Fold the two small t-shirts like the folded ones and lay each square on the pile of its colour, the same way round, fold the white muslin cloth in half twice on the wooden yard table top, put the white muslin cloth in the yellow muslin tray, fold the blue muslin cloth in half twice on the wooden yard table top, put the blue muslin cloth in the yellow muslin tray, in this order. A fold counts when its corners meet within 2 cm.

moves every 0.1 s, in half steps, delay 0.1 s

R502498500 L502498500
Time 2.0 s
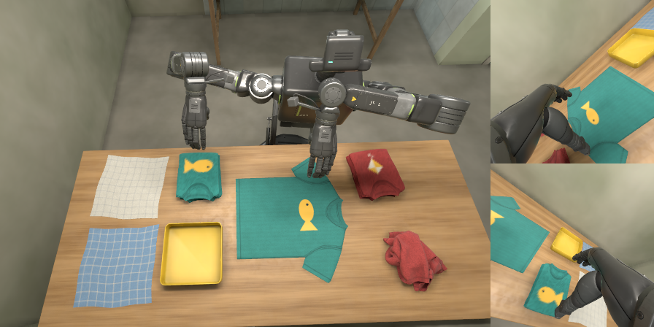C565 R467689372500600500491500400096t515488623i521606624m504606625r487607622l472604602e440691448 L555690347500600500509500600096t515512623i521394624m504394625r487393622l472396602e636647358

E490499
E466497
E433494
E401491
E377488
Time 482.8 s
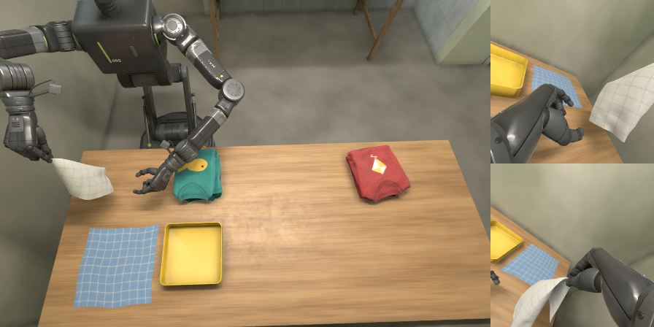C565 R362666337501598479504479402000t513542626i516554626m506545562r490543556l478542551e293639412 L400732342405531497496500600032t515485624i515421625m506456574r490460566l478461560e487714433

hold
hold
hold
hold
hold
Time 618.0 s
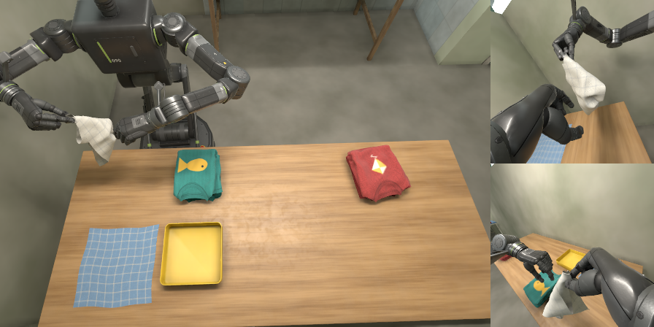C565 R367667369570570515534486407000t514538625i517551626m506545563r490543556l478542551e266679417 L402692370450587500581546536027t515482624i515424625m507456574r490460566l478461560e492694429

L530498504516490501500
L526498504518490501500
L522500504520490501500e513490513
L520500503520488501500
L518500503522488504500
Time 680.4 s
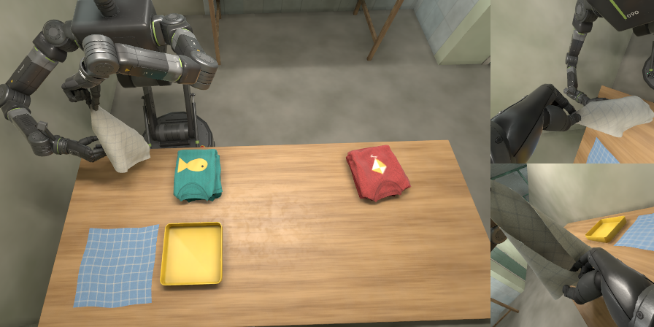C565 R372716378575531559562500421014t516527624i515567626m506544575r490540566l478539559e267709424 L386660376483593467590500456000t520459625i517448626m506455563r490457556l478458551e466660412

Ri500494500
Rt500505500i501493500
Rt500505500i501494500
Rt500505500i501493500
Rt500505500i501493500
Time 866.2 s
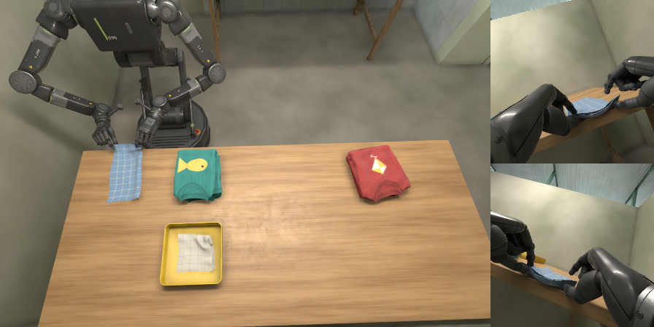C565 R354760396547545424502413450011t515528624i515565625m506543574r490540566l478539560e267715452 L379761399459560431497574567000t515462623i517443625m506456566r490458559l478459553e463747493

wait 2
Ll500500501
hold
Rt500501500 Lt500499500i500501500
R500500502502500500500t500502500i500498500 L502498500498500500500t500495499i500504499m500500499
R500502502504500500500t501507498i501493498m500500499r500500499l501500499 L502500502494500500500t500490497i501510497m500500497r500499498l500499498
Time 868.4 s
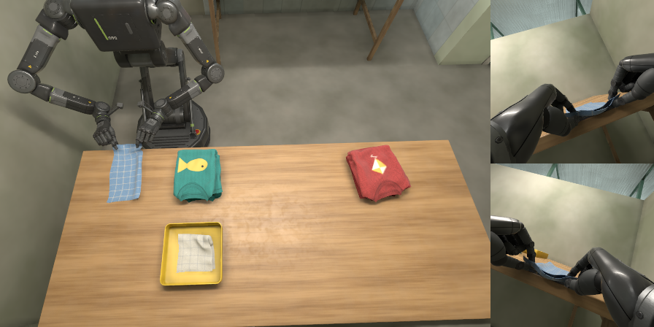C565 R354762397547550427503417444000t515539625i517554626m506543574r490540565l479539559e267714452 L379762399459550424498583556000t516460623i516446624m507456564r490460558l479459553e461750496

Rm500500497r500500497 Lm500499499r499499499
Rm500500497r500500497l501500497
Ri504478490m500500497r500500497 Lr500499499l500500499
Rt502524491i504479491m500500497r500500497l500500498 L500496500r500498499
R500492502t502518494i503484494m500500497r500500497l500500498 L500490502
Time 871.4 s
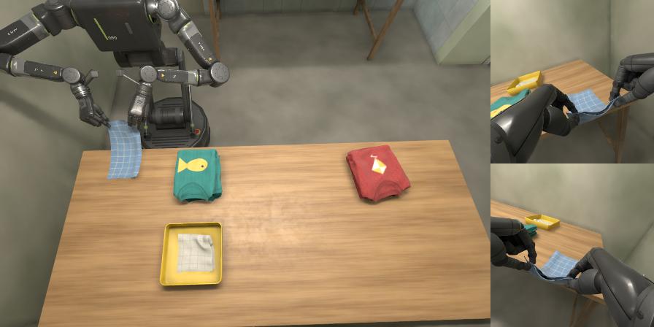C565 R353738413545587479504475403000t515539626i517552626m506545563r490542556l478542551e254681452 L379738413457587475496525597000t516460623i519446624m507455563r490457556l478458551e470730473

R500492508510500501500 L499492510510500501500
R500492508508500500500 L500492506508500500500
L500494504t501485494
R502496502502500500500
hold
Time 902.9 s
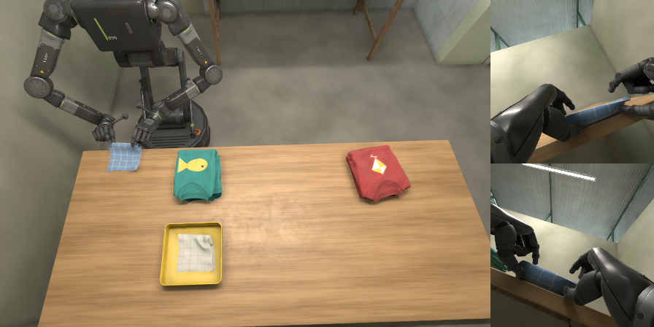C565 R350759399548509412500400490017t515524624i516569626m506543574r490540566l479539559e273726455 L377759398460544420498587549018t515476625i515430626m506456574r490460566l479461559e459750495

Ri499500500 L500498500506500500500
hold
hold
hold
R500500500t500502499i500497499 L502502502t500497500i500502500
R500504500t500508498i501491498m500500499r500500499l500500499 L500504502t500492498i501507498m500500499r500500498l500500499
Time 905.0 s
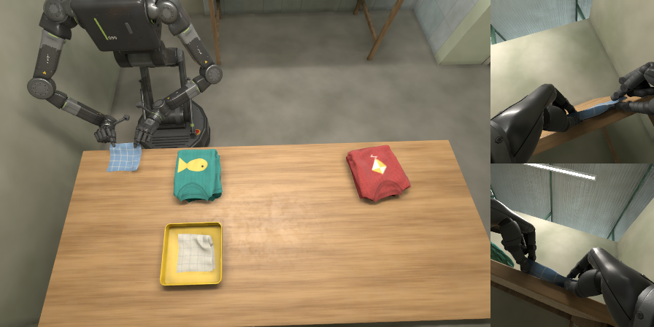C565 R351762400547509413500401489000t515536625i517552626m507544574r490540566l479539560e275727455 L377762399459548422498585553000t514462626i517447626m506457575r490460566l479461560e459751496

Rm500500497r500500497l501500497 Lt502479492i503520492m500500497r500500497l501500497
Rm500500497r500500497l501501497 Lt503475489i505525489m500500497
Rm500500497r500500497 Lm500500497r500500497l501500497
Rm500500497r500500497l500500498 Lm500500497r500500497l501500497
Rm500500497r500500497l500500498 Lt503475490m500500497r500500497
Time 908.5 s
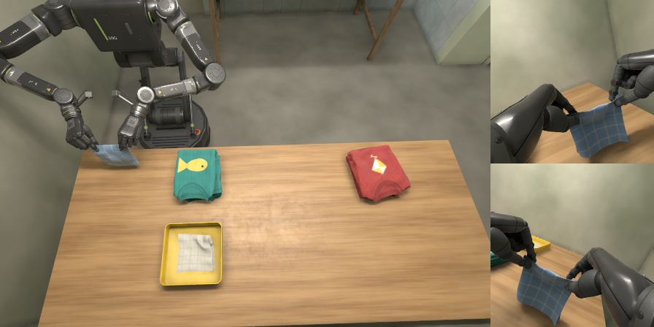C565 R354728377545579458508450414000t514535625i517551626m507545563r490543556l478542551e261679447 L380727378459579455501550586000t514462626i516447626m506455562r490457556l478458551e467721462

R503460480514498505500e518440495 L505460480512502499500
R505462482512498503500 L505464482512502499500
R505462484510498503500 L503462484510502499500
R503468486510500503500 L505466486510502499500
R505468486508500502500 L505468486508502498500
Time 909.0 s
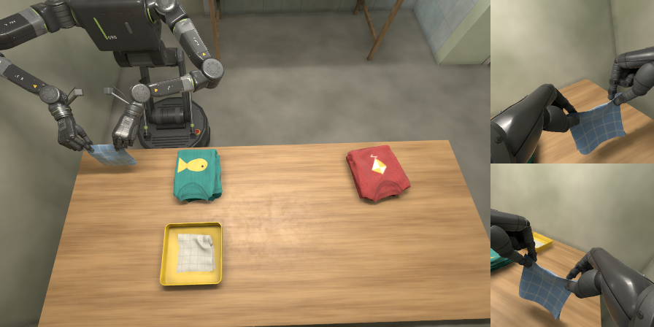C565 R355718372544584469511460409000t514535625i517551626m507545563r490543556l478542551e265664446 L381718373459584464503540591000t514462626i516447626m506455562r490457556l478458551e466709455

R505470488508498504500 L505468488506502498500
R505470490508498504500 L503470488506500498500
R503472490506500502500 L503472490506500498500
R503474490504500502500 L502474492506502498500
R502474492504498502500 L504474492506502498500
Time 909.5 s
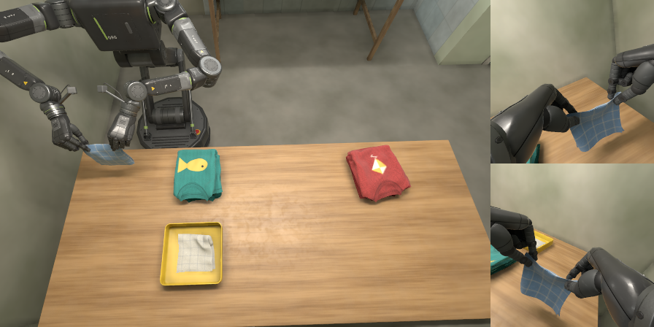C565 R356712368542587475513467407000t514535625i517551625m507545563r490543556l478542551e270653446 L382711369460587470505534594000t514462626i516447626m506455562r490457556l478458551e464702451

R502476494504498502500e516480501 L502476492504502498500
R502480496e508492500 L502480494502500498500
R502490500502500500500
L500494502500500500500
hold
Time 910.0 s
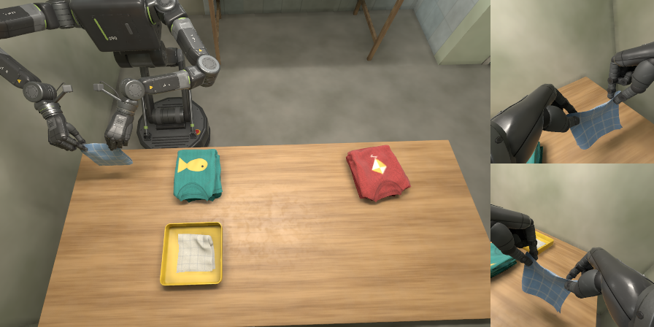C565 R356707367541588477514469406000t514535625i517551625m507545563r490543556l478542551e273648447 L382707368461588473506531595000t514462626i516447626m506455562r490457556l478458551e463698449

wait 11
R500498502
hold
B501501500
B505506500
B511512500
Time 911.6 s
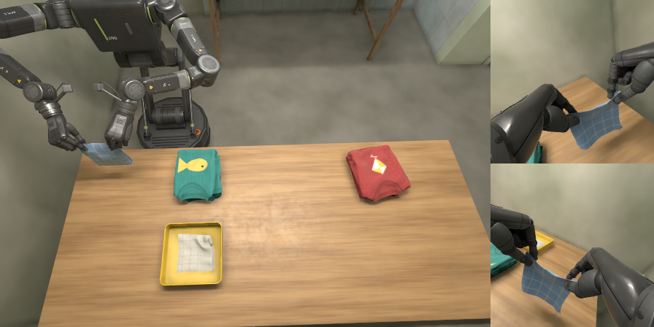C565 R356708367541588477514469406000t514535625i517551625m507545563r490543556l478542551e273648447 L382707368461588474506531595000t514462626i516447626m506455562r490457556l478458551e463698449

B518519500
B525526500
B530532500
B535537500
B538541500
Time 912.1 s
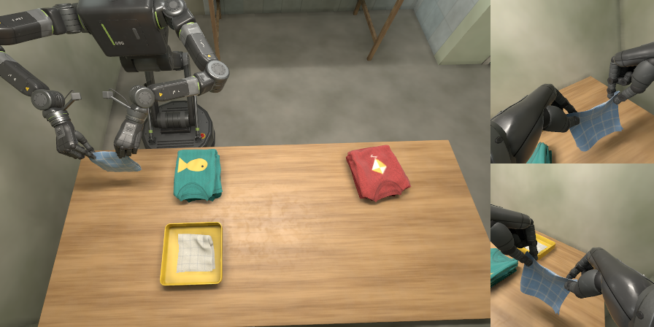C565 R368708357541588477514469406000t514535625i517551625m507545563r490543556l478542551e285648436 L394707358461588473506531595000t514462626i516447626m506455562r490457556l478458551e475698439

B542545500
B544547500
B547550500
B548551500
B549551500
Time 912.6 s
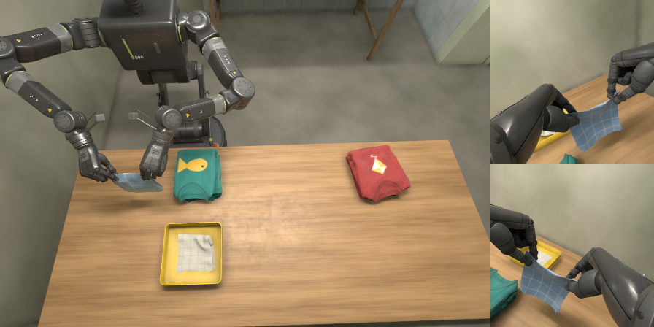C565 R393708335541588477514469406000t514535625i517551625m507545563r490543556l478542551e310648415 L419707336461588474506531595000t514462626i516447626m506455562r490457556l478458551e500698417

B548550500
B545548500
B542545500
B539541500
B534537500
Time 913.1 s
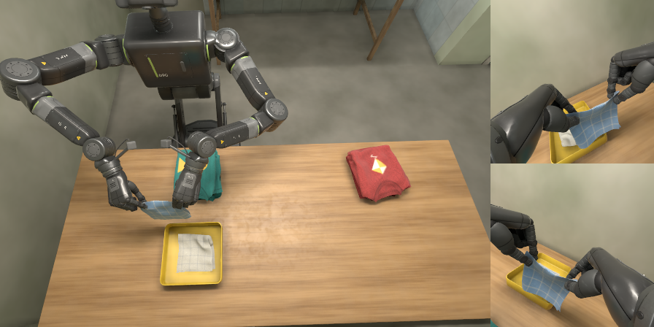C565 R421708311541588478514470406000t514535625i517551625m507545563r490543556l478542551e338648391 L447708312461588474506531595000t514462626i516447626m506455562r490457556l478458551e528698393

B530532500
B525526500
B519520500
B512514500
B506507500
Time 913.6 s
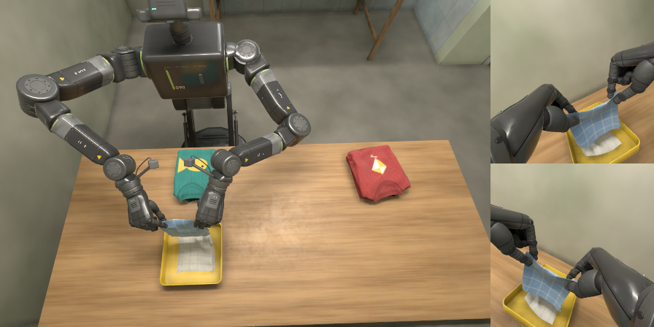C565 R438708297541588478514470406000t514535625i517551625m507545563r490543556l478542551e355648377 L464708298460588474506531595000t514462626i516447626m506455562r490457556l478458551e545698379

hold
hold
hold
hold
hold
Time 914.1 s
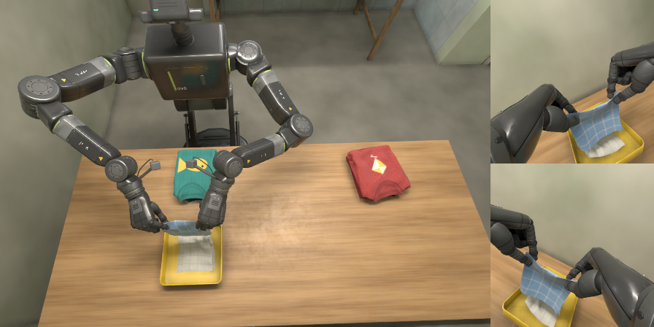C565 R439707296541588477514469406000t514535625i517551625m507545563r490543556l478542551e356648376 L465707297461588473506531595000t514462626i516447626m506455562r490457556l478458551e547698378

hold
hold
hold
hold
hold
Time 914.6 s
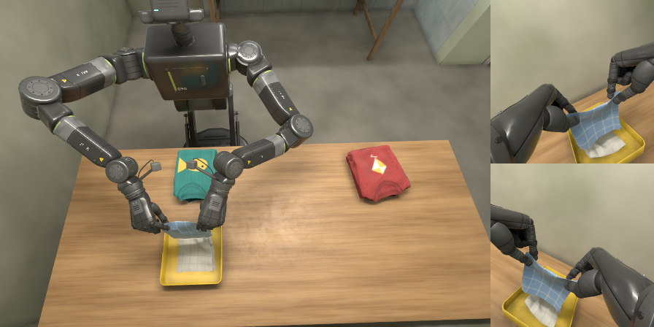C565 R440708296541588477514469406000t514535625i517551625m507545563r490543556l478542551e357648375 L466707297461588474506531595000t514462626i516447626m506455562r490457556l478458551e547698378

hold
hold
hold
hold
R500498496498500500500 L500498496498500500500
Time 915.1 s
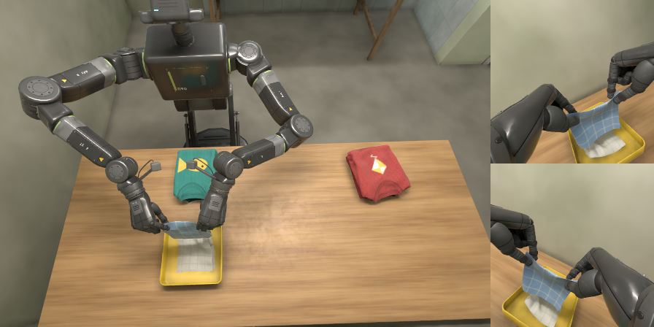C565 R440708296541588477514469406000t514535625i517551625m507545563r490543556l478542551e357648375 L466707296461588474506531595000t514462626i516447626m506455562r490457556l478458551e547698378

R501500488496500500500 L501498488496500500500
R501500484494500500500 L501500484494500500500
R501498482492500500500 L501500482492500500500
R499498480490500497500 L501500480492500502500
R499500476490500497500 L501500478490500501500
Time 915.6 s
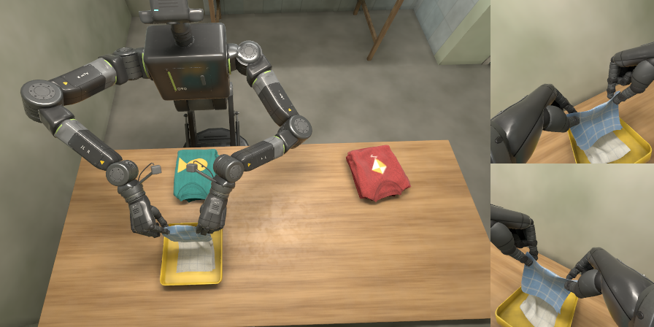C565 R440708292541587474514466407000t514535625i517551625m507545563r490543556l478542551e357651374 L466708293461587470506535594000t514462626i516447626m506455562r490457556l478458551e546699377

R500502472490500497500 L500500472488500501500
R502502468488500497500 L500502468488498501500
R502504464486500497500 L502504464488498501500
R500504462484500497500 L502506462486500499500
R502506458482500497500 L502508458484500501500
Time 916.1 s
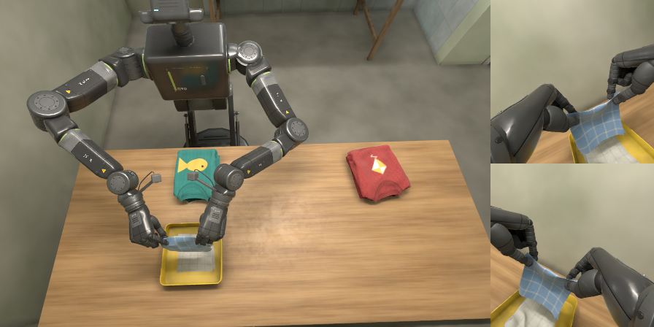C565 R440709283543583466513456411000t514535625i517551626m507545563r490543556l478542551e357660371 L466709284460583462505544590000t514462626i516447626m506455562r490457556l478458551e543702376

R502508456482500497500 L502508456482500501500
R503512454482500497500 L505512454480500501500
R503514454480500497500e517564485 L503516454480500501500
R502518456480500497500 L502518456482498501500
R502518458482500497500 L502518458482498501500
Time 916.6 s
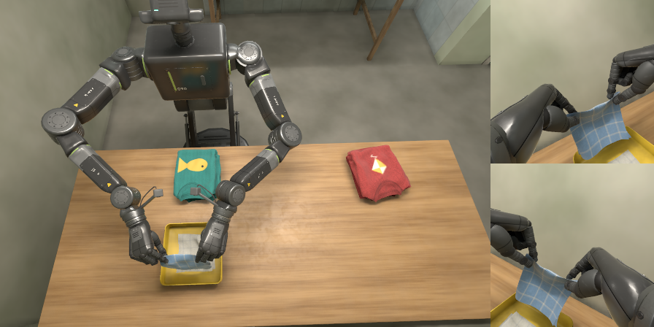C565 R440712270545576453513443419000t514535625i517551626m507545563r490543556l478542551e360674367 L466712271459576449505557582000t514462626i516447626m506455562r490457556l478458551e537706375

R500520460484502497500 L504520460482500501500
R500518462486502497500 L502518462486500501500
R502516466488500497500 L502516466488500501500
R502512468490500497500 L502512468490500501500
R502508470492500498500 L504510472492500502500
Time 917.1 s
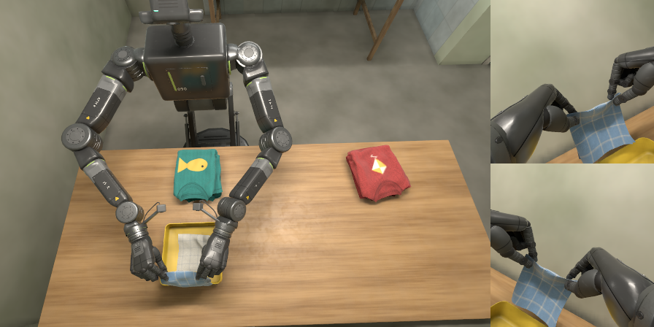C565 R441717259546568444511432427000t514535625i517551626m507545563r490543556l478542551e367691364 L467717260459568440505568573000t514462626i516447626m506455562r490457556l478458551e529710373

R503506476494500500500 L501506476
R503504480494500500500 L503506480496498500500
R501502482 L501502482
R501504486 L501502486496500500500
R501500488498502500500 L501500488
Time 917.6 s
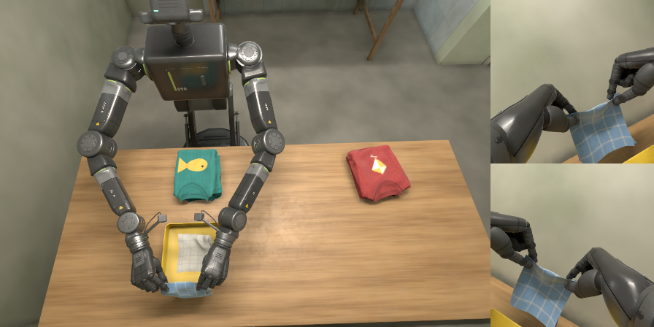C565 R441720251547565441511429431000t514536625i517551626m507545563r490543556l478542551e375699363 L467720253459565437504571570000t514462626i516447626m506455562r490457556l478458551e522708371

R500500494
hold
R502496504
hold
hold
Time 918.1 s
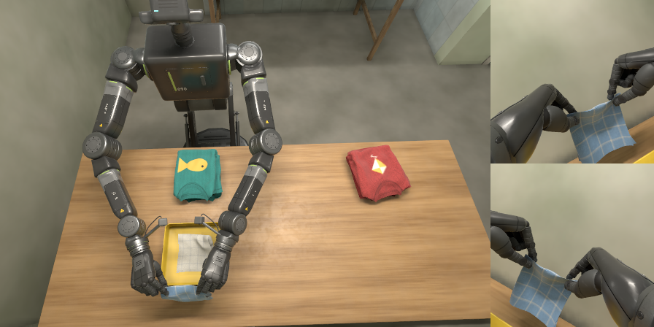C565 R441720249547565440510428431000t514536625i517551626m507545563r490543556l478542551e378700363 L467720251458564436504572569000t514462626i516447626m506455562r490457556l478458551e520707370

hold
hold
R500494504 L500496506
hold
hold
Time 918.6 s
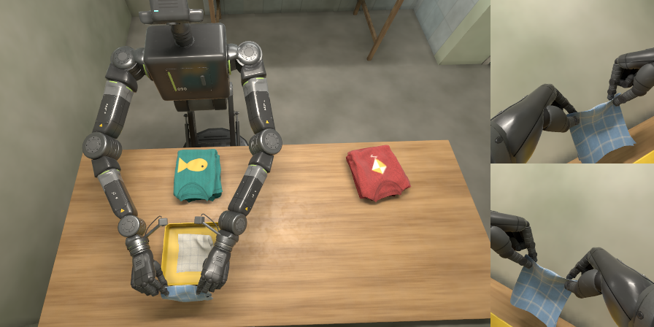C565 R441720250546565440510428431000t514536625i517551626m507545563r490543556l478542551e377700363 L467720251458564436504572569000t514462626i516447626m506455562r490457556l478458551e520707370

hold
hold
hold
hold
hold
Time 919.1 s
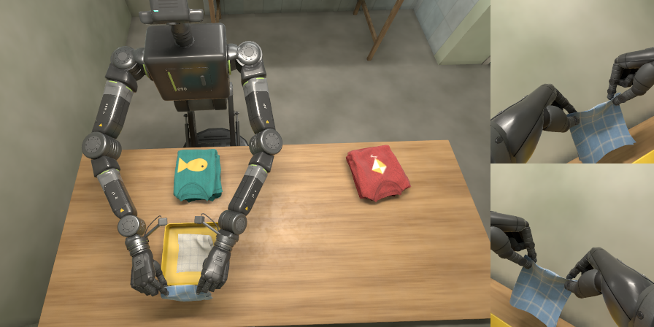C565 R441720250546565440510428431000t514536625i517551626m507545563r490543556l478542551e377700363 L467720251458564436504572569000t514462626i516447626m506455562r490457556l478458551e520707370

hold
hold
hold
hold
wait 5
R500504504 L500504504
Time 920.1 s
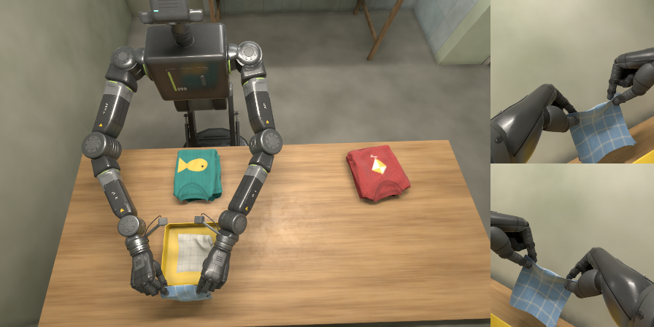C565 R441720250547565440510428431000t514536625i517551626m507545563r490543556l478542551e377700363 L467720251458564436504572569000t514462626i516447626m506455562r490457556l478458551e520707370

R500510504 L500510504
R500514502 L500514504
R500514502 L500514504
R498516504 L500516504
R498514504 L500516504
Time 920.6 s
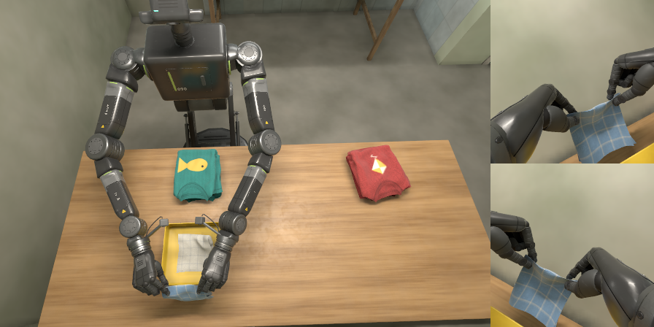C565 R441724250547565440510428431000t514536625i517551626m507545563r490543556l478542551e378703364 L467724251458564436504572569000t514462626i516447626m506455562r490457556l478458551e519709370

R500514504 L500514504
R500516504 L500516504
R500516506 L500516506
R500514508 L500516508
R501510512 L497514514502500500500
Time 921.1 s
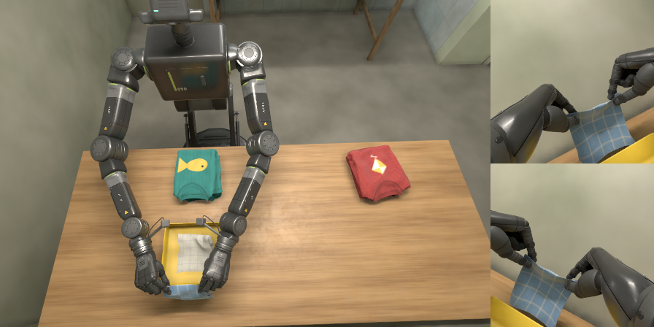C565 R441729250547565440510428431000t514536625i517551626m507545563r490543556l478542551e380707365 L467729251458564436504572569000t514462626i516447626m506455562r490457556l478458551e518711371

R499512518502500500500 L497512520
R499512526504500500500 L499512526504500500500
R498512530504500500500 L500512530504500500500
R498512534506500500500 L500512534506500500500
R498512536506500500500 L498514538506500500500
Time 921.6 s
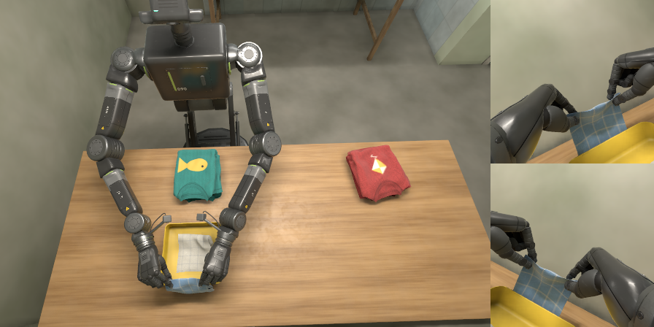C565 R440733256546566441510430429000t514536625i517551626m507545563r490543556l478542551e375710367 L467733257459566438504570572000t514462626i516447626m506455562r490457556l478458551e521717374

R498512536506498500500e470484504 L498512536506500498500
R500516534508498502500e474482503 L498514534506500498500
R498512530508500502500e478484501 L498512530508500500500e521508511
R500518530508500502500 L500516530510500501500e522506509
R498512528508500500500 L498510528508500500500e518502509
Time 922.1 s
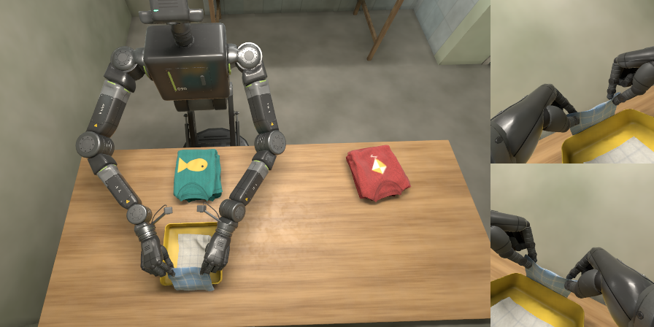C565 R440737264546571446511435425000t514535625i517551626m507545563r490543556l478542551e367707368 L466737266459571442504565576000t514462626i516447626m506455562r490457556l478458551e526723379

R499512526510500501500 L498512528508500498500e516504509
R501510526510500503500 L499512526508502498500e514502507
R499512524510500503500 L501512524510502499500e512502507
R499510522508498500500 L499510522510500501500e512500505
R501512522508498500500 L497510522510500501500
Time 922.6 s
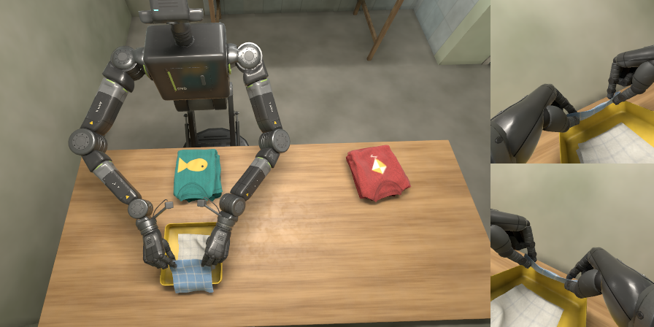C565 R440741271545575452512442420000t514535625i517551626m507545563r490543556l478542551e362703369 L466741272459575448505558581000t514462626i516447626m506455562r490457556l478458551e530725382

R499512520510500503500 L499510520508500498500
R499508518510500503500 L501506518508500498500
R499508516508500502500 L499508518510500501500
R501508516508500502500 L499506516508500500500
R499506514508500502500 L499504514508500500500
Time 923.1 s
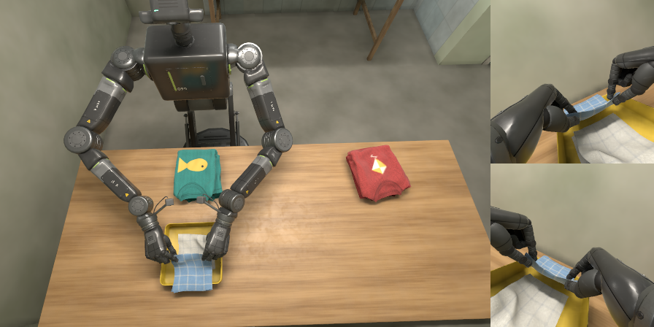C565 R440745275544579458513448415000t514535625i517551626m507545563r490543556l478542551e360700369 L465744277459579455505551586000t514462626i516447626m506455562r490457556l478458551e533725383

R499506514508500500500 L499506514508500498500
R499504514508500500500 L499504512508500498500
R499504512508500502500 L501504512508500500500
R500502508
L500500504
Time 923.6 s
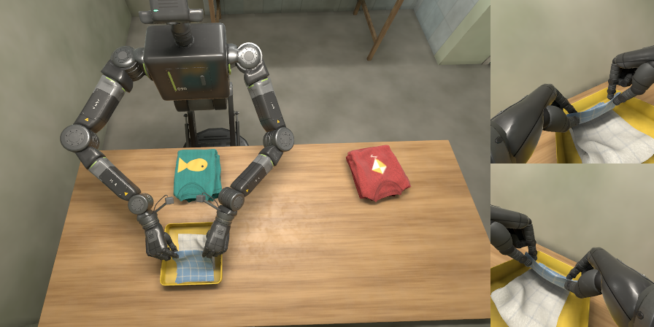C565 R439747278543583464513455412000t514535625i517551626m507545563r490543556l478542551e359696368 L466746280460582460505545589000t514462626i516447626m506455562r490457556l478458551e535724383

hold
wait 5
R502498504 L500498504
R502500506502500500500 L500500506502500500500
R500504508504500500500 L502504508504500498500
R499504510504500500500 L501504510504500498500
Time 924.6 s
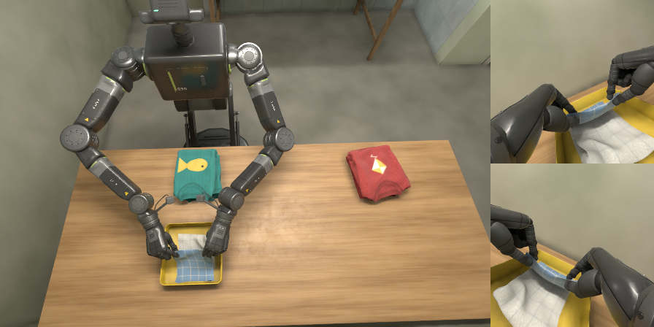C565 R439747279543583464513455412000t514535625i517551626m507545563r490543556l478542551e359695368 L465747280460583461505545589000t514462626i516447626m506455562r490457556l478458551e535724383

R499508514504500500500 L499506514504500500500
R499510516506500500500 L499508516506500500500
R499514518506500500500 L499510518
R499512520504500500500 L499510520504500500500
R501514522504500502500 L499510520504500500500
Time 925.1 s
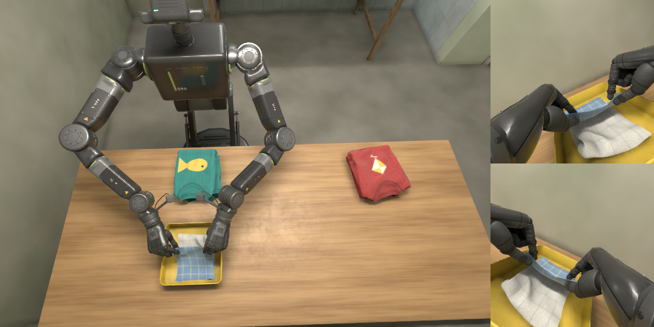C565 R439750282543585468513459410000t514535625i517551626m507545563r490543556l478542551e358695368 L465749284460585464505541591000t514462626i516447626m506455562r490457556l478458551e536725384

R501512520504500502500 L501508520504500500500
R499512518 L501508520
R499512518502500500500e498504502 L499506516502500500500
R499508514e498500502 L499504514
R499506512 L499502512
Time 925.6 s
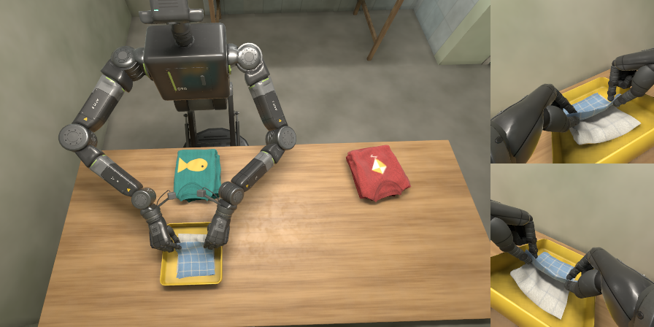C565 R439754287542586470513462408000t514535625i517551626m507545563r490543556l478542551e357696370 L465752288460586467505538592000t514462626i516447626m506455562r490457556l478458551e537727387

R499506510 L499502510
R500502508 L500500508
hold
hold
hold
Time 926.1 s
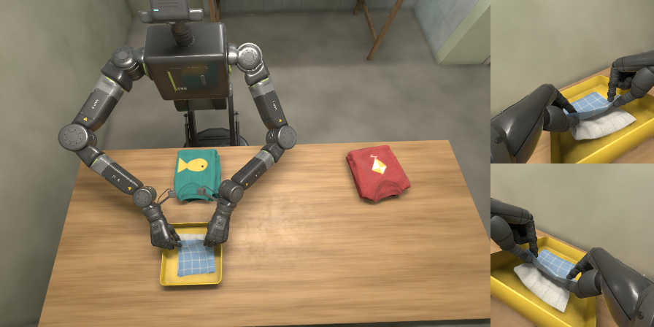C565 R439756289542586471513462408000t514535625i517551626m507545563r490543556l478542551e356697370 L465753290460586467505538592000t514462626i516447626m506455562r490457556l478458551e538728388

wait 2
Rt503523491i503480491m500500501 Lt503477491i504521491m500500501r500500501l500500501
R502498500t502516495i501489496m500499505r500499502l501498502 L500496500t502485495i502513495m500501505r500501504l501501503
R502496498502500500500t501504498i499503499m500499509r500498505l500499504 L500496500502500500500t501498498i500499499m500502508r500502508l501502507
R500496498t501503499i499504500m500501508r500498509l500498505 L500494498t501498499i500499500m500500506r500501506l500502504
R500494496t502498499i499510499m500500506 L500494496t501504499i499493499m500500506r500500503l500501502
R502494496t501500499i499506499m500499504l500500502 L500494496t501502499i500496499m500500505r500500502l500500502
R502492496t501494500i499509500r500500502l501500502 L500494496t500507499i499492499m500500503r500500502
